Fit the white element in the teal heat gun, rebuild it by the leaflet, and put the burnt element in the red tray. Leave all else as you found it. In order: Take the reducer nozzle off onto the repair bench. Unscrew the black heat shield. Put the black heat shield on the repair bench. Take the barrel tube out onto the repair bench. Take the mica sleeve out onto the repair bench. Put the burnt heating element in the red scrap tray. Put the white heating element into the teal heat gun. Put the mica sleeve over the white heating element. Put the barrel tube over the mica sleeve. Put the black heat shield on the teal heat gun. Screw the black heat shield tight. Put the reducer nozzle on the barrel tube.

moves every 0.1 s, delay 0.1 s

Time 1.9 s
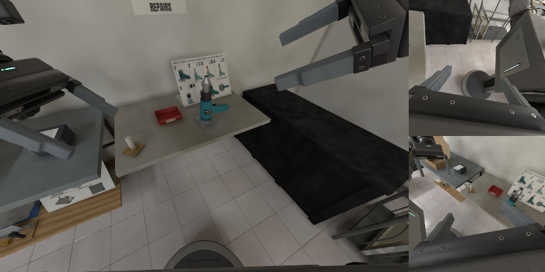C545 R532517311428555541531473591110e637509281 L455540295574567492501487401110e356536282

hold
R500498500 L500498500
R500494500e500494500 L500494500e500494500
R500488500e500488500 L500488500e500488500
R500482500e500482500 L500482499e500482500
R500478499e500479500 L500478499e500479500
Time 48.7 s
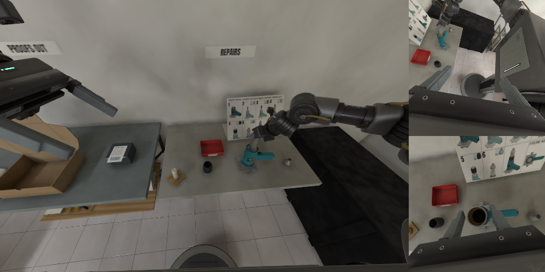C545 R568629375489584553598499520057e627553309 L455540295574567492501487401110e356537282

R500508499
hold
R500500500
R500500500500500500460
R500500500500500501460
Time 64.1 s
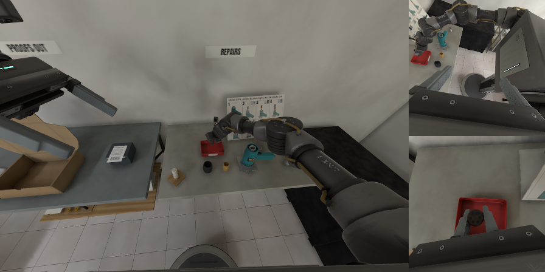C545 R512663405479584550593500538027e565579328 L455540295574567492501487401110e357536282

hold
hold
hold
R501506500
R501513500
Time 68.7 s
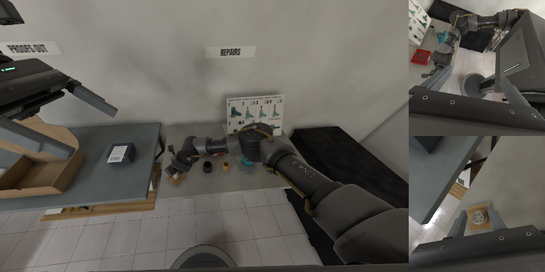C545 R458667350461585536567500574046e543582324 L455540295574567492501487401110e356537282

R500526500500499500500
R500520499
R500512499
R500506499
R500502500
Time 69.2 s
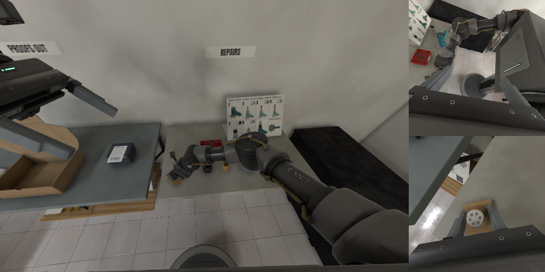C545 R458676350460585536566500575046e542588321 L455540295574567492501487401110e356537282

hold
R501499500500500500460
R501499500500500500460
R501500500500500500460
R500500500
R500500500500500500468
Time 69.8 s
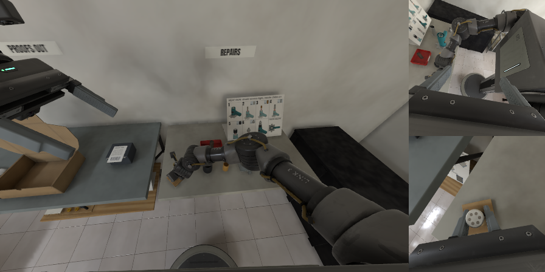C545 R458676350460585535566500575028e542588321 L455540295574567492501487401110e356537282

hold
R500499500
R500493500
R501485500
R505473501500501500500e507479510
R512464502500502500500e514473513
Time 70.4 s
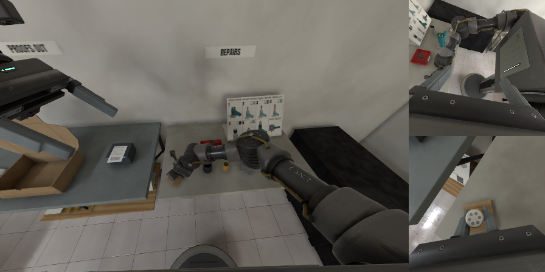C545 R459670350460585536567500575027e543584323 L455540295574567492501487401110e357537282

R526461506500504500500e526473514
R540464509499506500500
R549470511499509500500
R554474512500510500500
R556478513500511500500
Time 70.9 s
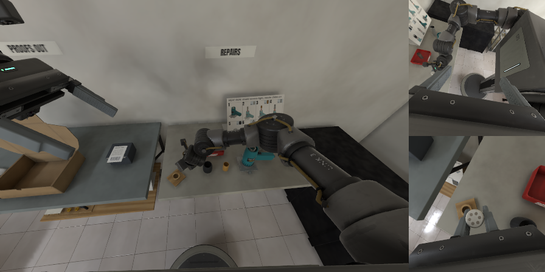C545 R478653355465585540575500566027e561572329 L455540295574567492501487401110e356537282

R556480513500511500500
R557482513500511499500
R557482513500510499500
R557483513499510500500e544483495
R557484513499511500500e543484493
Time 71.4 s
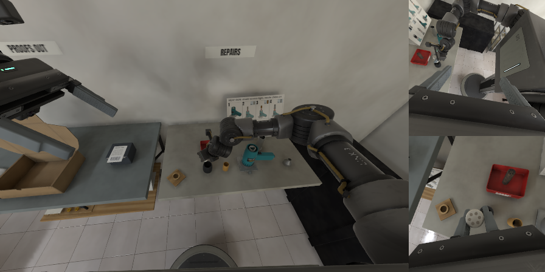C545 R506644361473585546586500551027e585565329 L455540295574567492501487401110e356537282

R558484513500511500500e543484490
R557484513500511500500
R557485513500510500500
R557486514500510500500
R558486514500511499500
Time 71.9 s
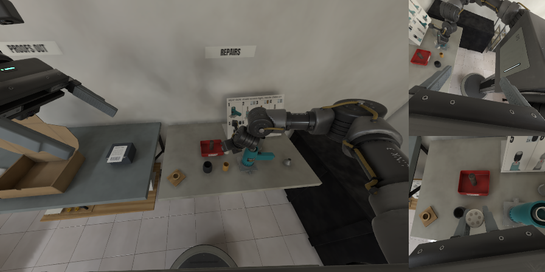C545 R533637367480585550593500536027e602559324 L455540295574567492501487401110e356537282

R558487514500511499500
R557489513500509500500e536490479
R555493513500508500500e533493479
R545499511500506500500e526498483
R533507507
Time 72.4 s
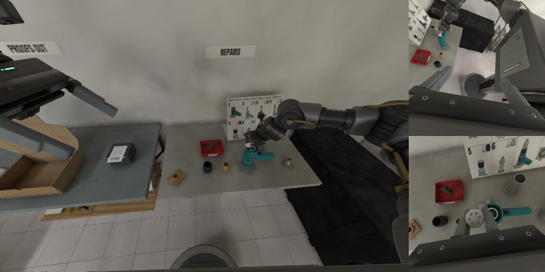C545 R563632374489585552598500520027e623554312 L455540295574567492501487401110e356536282

R518512505
R507514502
R501510500
R500506499
R499503499
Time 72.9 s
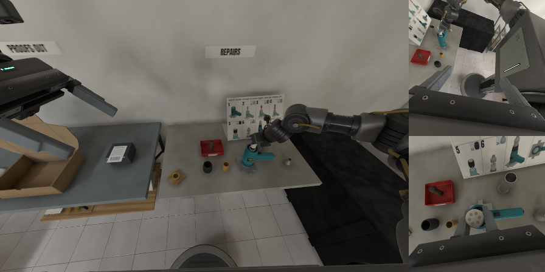C545 R568637375490585552598500519027e626557310 L455540295574567492501487401110e357536282

hold
hold
hold
R499503500
R499506499
R500507499
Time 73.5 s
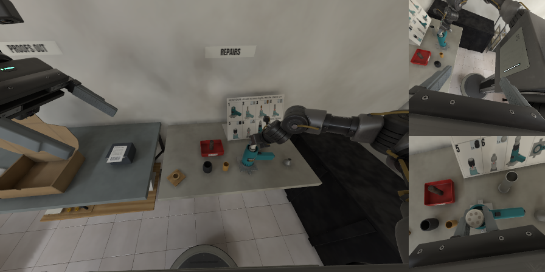C545 R567639375490585552598500519027e626559310 L455540295574567492501487401110e357536282

R500506499
R500505499
hold
hold
hold
R500502499
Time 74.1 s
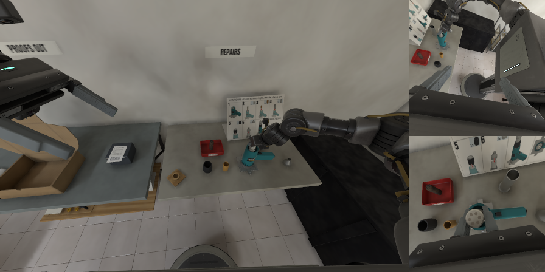C545 R568641375490585552598500519027e625560310 L455540295574567492501487401110e356536282

R500505499500500500512
R500505499
hold
hold
R500499500
R500493500
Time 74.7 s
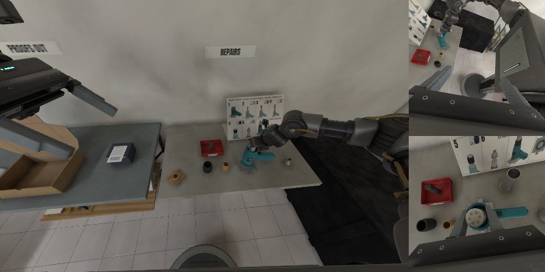C545 R568642375490585552598500519039e625561310 L455540295574567492501487401110e356536282

R500484500
R500472500
R499463500
R496464500
R489471500e492479506
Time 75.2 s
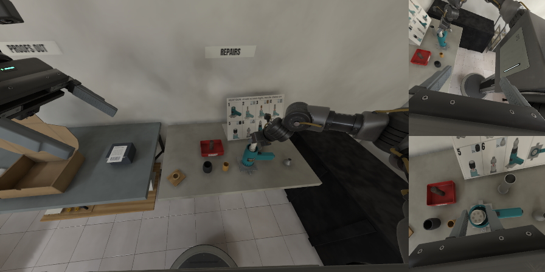C545 R567630375490585552598500519039e626553310 L455540295574567492501487401110e356536282

R474483499499498500500e482484513
R459494497499495500512
R450509493499493500500
R450522490500493500500
R457535486500493500500
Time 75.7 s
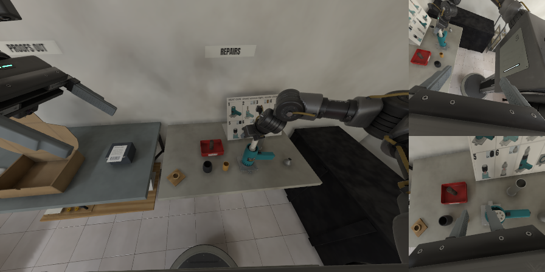C545 R550626373486585551597500526046e614551318 L455539295574567492501487401110e357536282

R464543485500493500500
R472548486499492500500
R479552487499492500500e487534502
R486554489500493500500e492535498
R491552492500494500500
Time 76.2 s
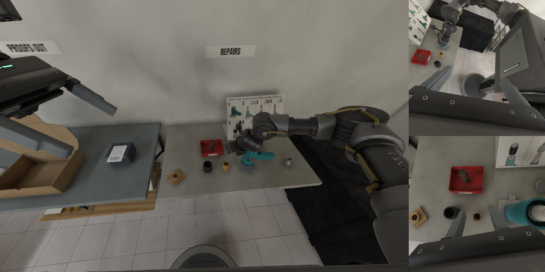C545 R534650367480586547592500539051e605569322 L455540295574567492501487401110e356536282

R496544495
R499533498
R500520499501499501500
R501511500
R501504500
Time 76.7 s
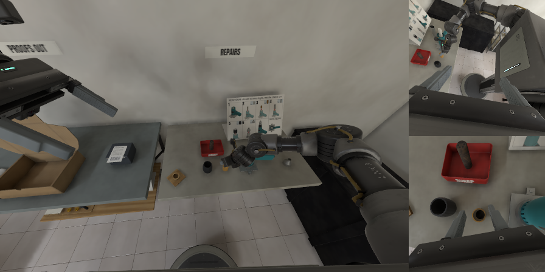C545 R532667365478586546590500543051e603579320 L455540295574567492501487401110e356537282

R500501500500500500500
hold
hold
R501506500
R501513500
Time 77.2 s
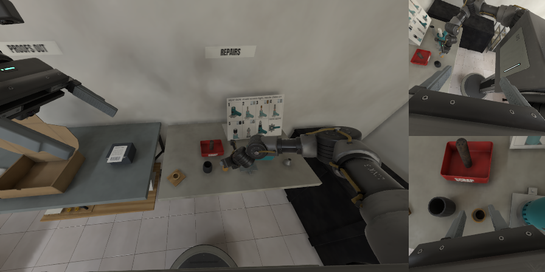C545 R532669365478586547590500543051e603580319 L455540295574567492501487401110e357537282

R501522500
R500526501
R500523500
R500515500
R500507500
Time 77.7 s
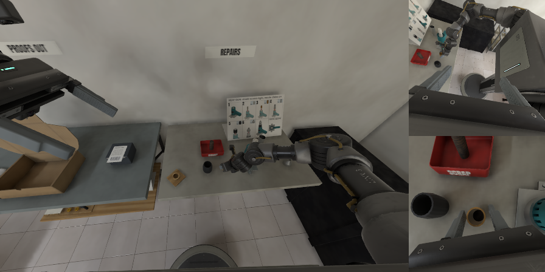C545 R533680365478586547590500543051e601587318 L455540295574567492501487401110e356537282

hold
hold
R500500499500500500460
R500500499500500500460
R500500500500500500460
R501500500500500500461
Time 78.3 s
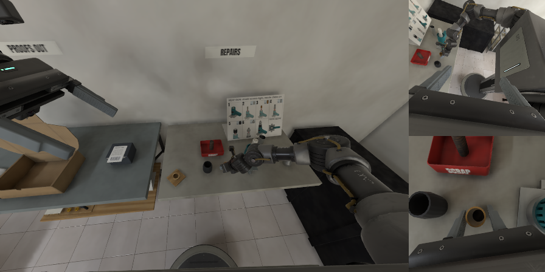C545 R532680365478586547590500543034e601587318 L455540295574567492501487401110e356537282

hold
R500500500
R500499500
R500493500
R500485500
R501471501500501500500e505479506
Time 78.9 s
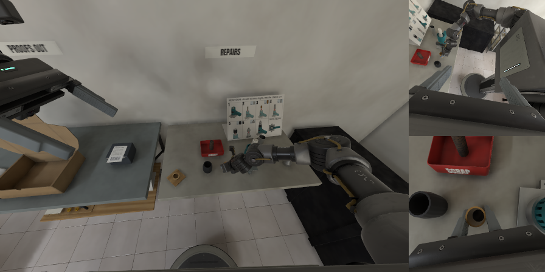C545 R533679365478586547590500543034e602586318 L455540295574567492501487401110e356537282

R503458502500502500500
R507448503500504500500
R511445504500505500500
R516444506499506499500
R519445507499507499500
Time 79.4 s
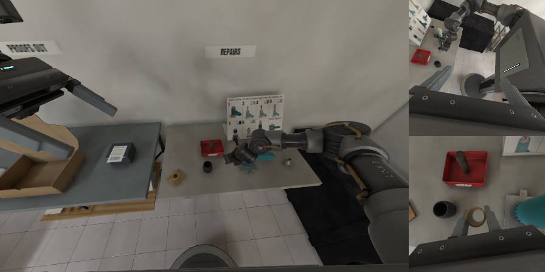C545 R536656366480585548593500538034e607569320 L455540295574567492501487401110e357536282

R522446508500507500500
R526448509500507500500e516460496
R531451509500507500500e518461492
R534454509499507499500e518468489
R540461510499507500500e523475485
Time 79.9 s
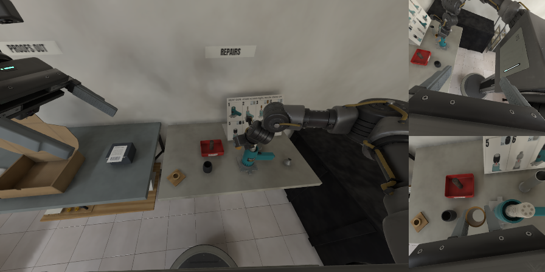C545 R549630370486585550596500527034e616551317 L455540295574567492501487401110e357537282

R543470510500506500500
R540485509500504500500
R531499506
R518508504500501500500
R507511501
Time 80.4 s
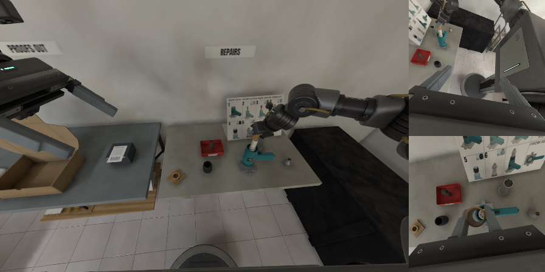C545 R567620375490586550598500520034e626548310 L455540295574567492501487401110e356536282

R501510500
R499505500
hold
R500501499
hold
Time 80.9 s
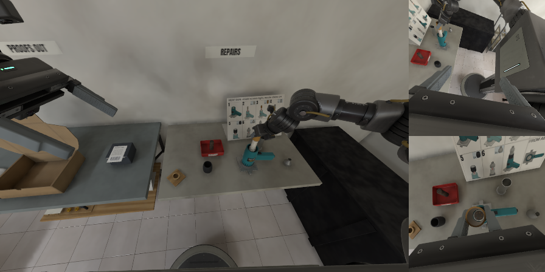C545 R568624375490586551598500519034e626550310 L455540295574567492501487401110e357536282

hold
hold
R500503500
R500506500
R500507500
R500506500
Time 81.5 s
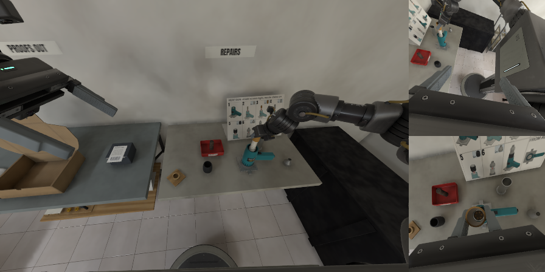C545 R568626375490586550598500519034e626551310 L455540295574567492501487401110e357536282

R500504500
hold
hold
hold
R500505500
R500512500
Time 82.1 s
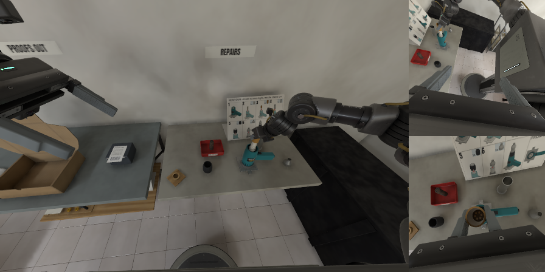C545 R568627375490586550598500519034e626552310 L455540295574567492501487401110e357536282

R500520500
R500525500
R500525500
R500521500
R500515499
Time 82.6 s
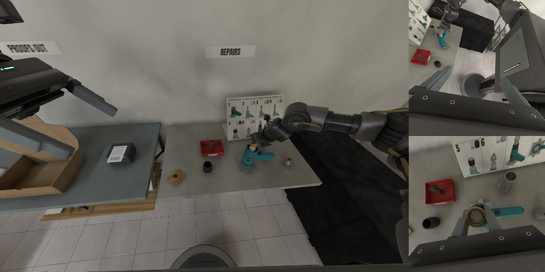C545 R568638375490586550598500519034e626559310 L455540295574567492501487401110e356536282

R500510499500500500512
hold
R500501500
hold
R500499500
R501493500
